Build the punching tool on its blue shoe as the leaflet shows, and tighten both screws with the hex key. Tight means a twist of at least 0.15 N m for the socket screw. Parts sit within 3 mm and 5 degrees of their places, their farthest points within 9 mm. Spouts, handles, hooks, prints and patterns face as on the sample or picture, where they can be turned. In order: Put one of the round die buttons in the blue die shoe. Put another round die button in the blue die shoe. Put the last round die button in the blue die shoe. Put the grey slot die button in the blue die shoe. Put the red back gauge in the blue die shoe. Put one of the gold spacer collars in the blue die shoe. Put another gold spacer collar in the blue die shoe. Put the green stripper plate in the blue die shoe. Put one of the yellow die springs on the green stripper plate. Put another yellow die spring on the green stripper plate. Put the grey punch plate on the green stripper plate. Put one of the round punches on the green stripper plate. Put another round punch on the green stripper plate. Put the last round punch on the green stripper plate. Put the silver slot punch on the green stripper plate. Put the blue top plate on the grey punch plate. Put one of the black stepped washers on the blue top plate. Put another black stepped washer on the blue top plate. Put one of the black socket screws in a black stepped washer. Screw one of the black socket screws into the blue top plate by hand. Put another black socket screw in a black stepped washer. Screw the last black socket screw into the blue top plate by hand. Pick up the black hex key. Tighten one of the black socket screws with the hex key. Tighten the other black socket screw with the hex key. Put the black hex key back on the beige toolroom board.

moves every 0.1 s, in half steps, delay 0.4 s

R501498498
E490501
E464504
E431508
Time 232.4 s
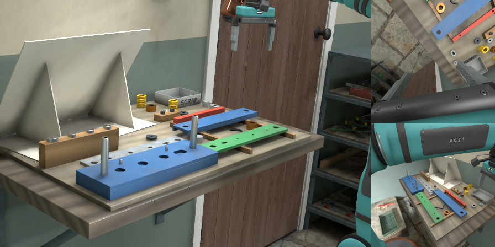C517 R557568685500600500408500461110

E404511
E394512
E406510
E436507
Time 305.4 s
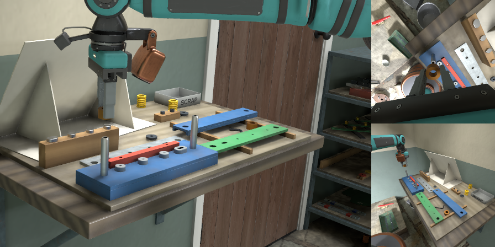C517 R467578520501600500461500592031

R502548501
R502542501
R503532499
R503538499
R503552499
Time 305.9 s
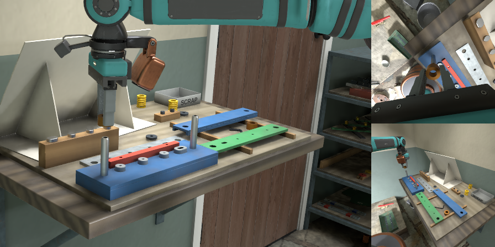C517 R467585520500600500461500592031

R503568499
R503572499
R503562499
R503548499
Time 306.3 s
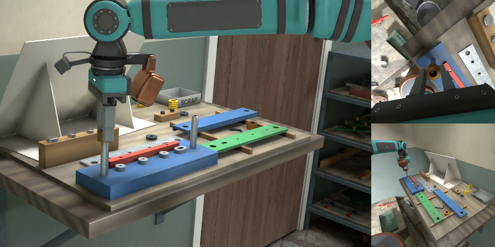C517 R467592520500600500461500592031

R503530499
R503518499
R503506499
hold
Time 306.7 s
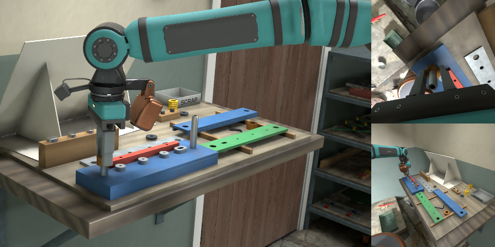C517 R467605520500600500461500592031

hold
R503500499500500500510
R503500499500500500509
R503500499
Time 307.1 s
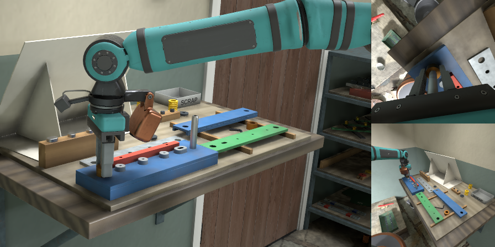C517 R467609520500600500461500592031

hold
R503488499
R503472499
R503444499
R503414499
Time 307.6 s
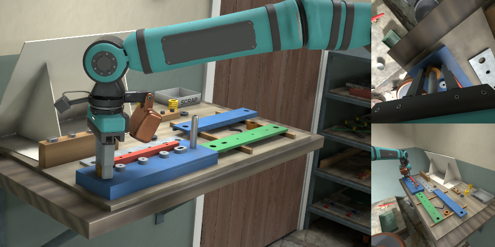C517 R467609520500600500461500592040

R503390499
R503376499
R506384507
R512402518500498500500
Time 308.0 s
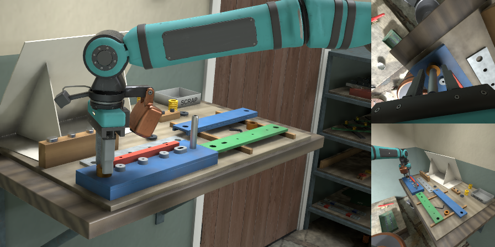C517 R467603520500600500461500592040

R523434542500496500500
R540468574500494500500
R554498597502492501506
R559514607502490501500
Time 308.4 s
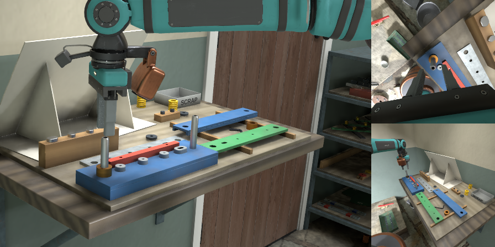C517 R467582521500600500461500592040

R561520607502490501500
R559522608500490500500
R560522608500490500500
R562522609501490498500
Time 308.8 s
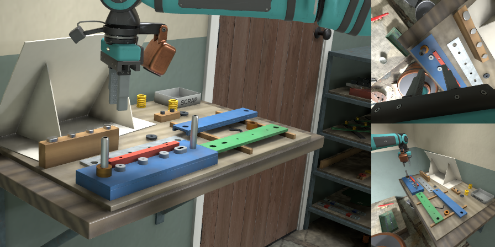C517 R474577535500600500457500590046

R564522608503490499500
R565522608503490499500
R568522605503490499500
R570522604503490499500
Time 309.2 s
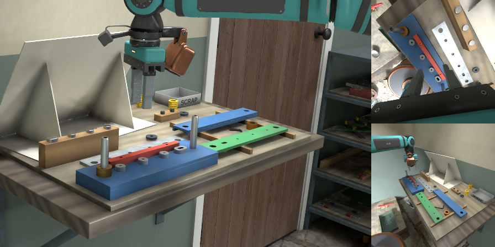C517 R485581555499600499451501587046

R573522601502490501500
R575522600502490501500
R578522599503490499500
R581522597503490500500
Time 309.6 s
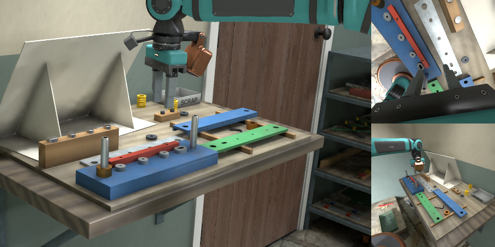C517 R497586575500600499446501584046

R585524594501490498500
R586522592501490498500
R588522592501490498500
R590522589503490500500
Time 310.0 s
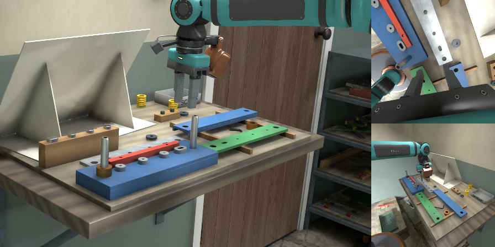C517 R510590594499600499440500580046

R591522587503492500500
R593522585503492500500
R592524587501490499500
R592524586501490499500
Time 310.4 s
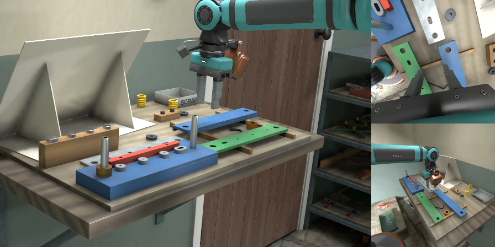C517 R526595611500600499435501576046

R587528582501490499500
R581536574501492499500
R562538557501494499500
R538538533501496499500
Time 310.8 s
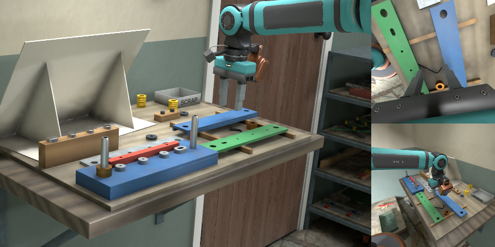C517 R542599627499600499431500572046

R517528515
R507514504
hold
hold
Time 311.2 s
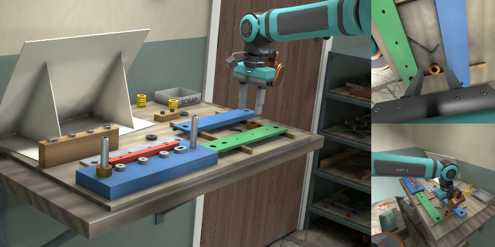C517 R556606640500600499427500569046

hold
hold
hold
R499498499
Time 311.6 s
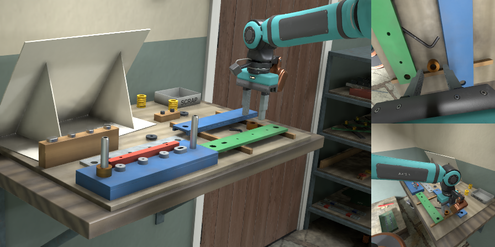C517 R557609641500600500427500568046

R499500499
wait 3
R501506499
R501516499
R501526499
R500528497
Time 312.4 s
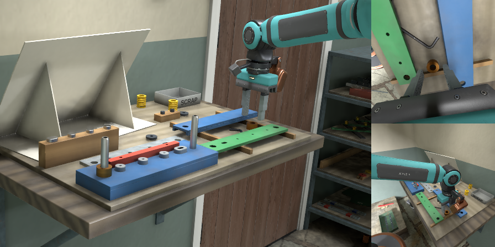C517 R557609641500600500427500568046

R500526497
R501518499
R501510499
hold
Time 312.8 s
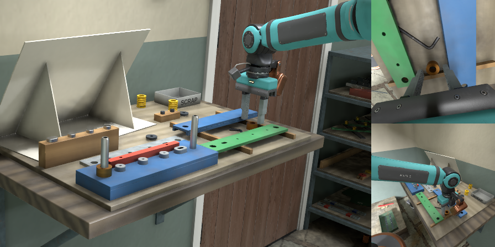C517 R557613641500600500427500568046

hold
R501498499500500500460
R501498499500500500460
R501498499500500500460
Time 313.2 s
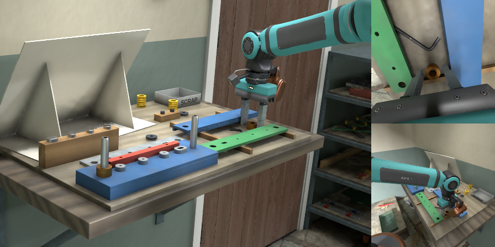C517 R557616641500600500427500568046

hold
hold
hold
R500482497
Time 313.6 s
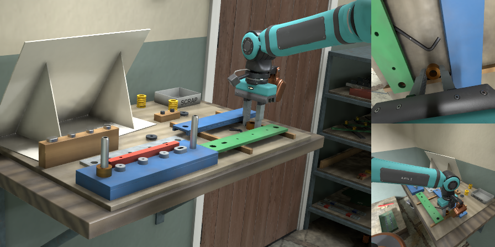C517 R557616641500600500427500568030

R496464490
R483444467501498501500
R467434441
R452432419500496500500
R443438408500496500500
R441446402499496501500
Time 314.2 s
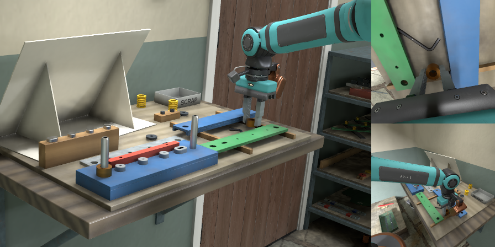C517 R556611639500600500427500568030

R440448400499496501500
R441448400499496501500
R440448401498496501500
R441448401498496501500
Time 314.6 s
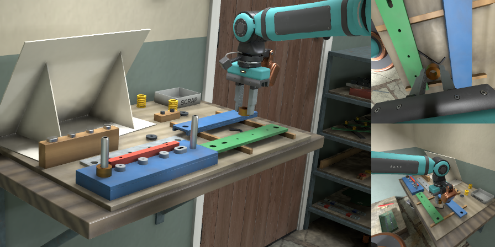C517 R546600623500600501425500566030

R441448400497496500500
R440448401497496500500
R439446402498496501500
R440448402498496501500
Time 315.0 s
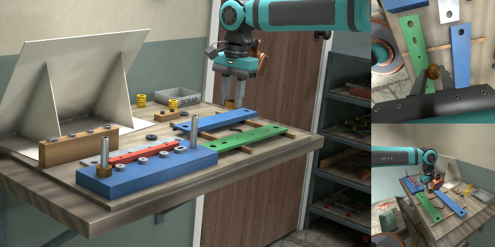C517 R535591605500600501423499564030

R441450401498496501500
R444458404498496501500
R449472413498496501500
R464492437
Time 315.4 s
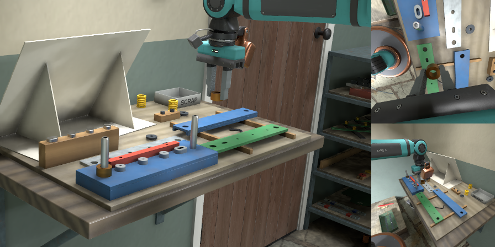C517 R523581587500600501422500562030

R479510463
R492512486
hold
R502500499
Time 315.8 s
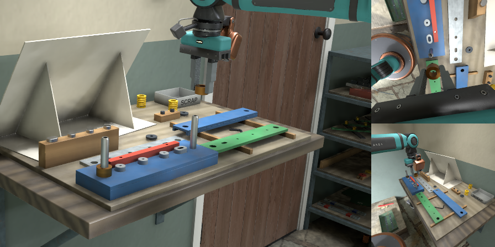C517 R514576571500600500420500561030

hold
hold
hold
R503514498
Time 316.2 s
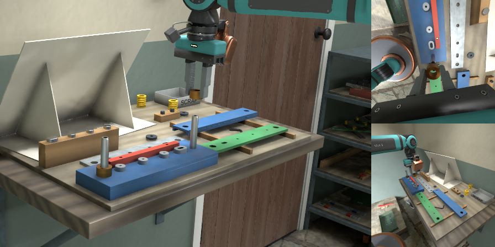C517 R512578570500600500420500561030

R504532499
R503546500
R503550500
R502542499
R503532498
R502538499
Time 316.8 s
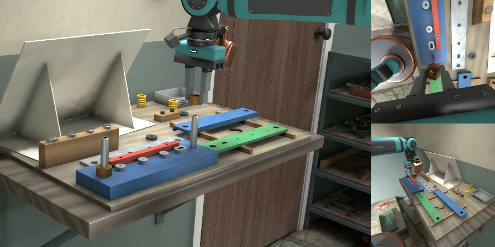C517 R513583570500600500420500561030

R502554499
R502568499
R502570499
R502562499
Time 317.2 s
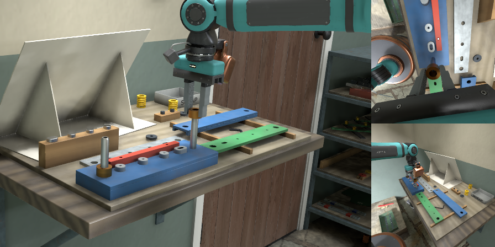C517 R513591570500600500420500561030

R502550499
R502532499
R502520499
hold
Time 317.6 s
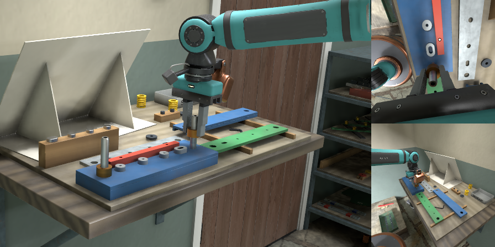C517 R513604570500600500420500561029

hold
R502502499500500500510
hold
hold
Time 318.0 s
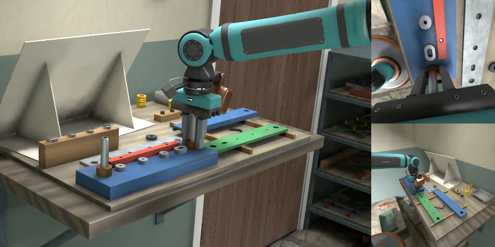C517 R513609570500600500420500560029

hold
R503494500
R503480500
R503460500
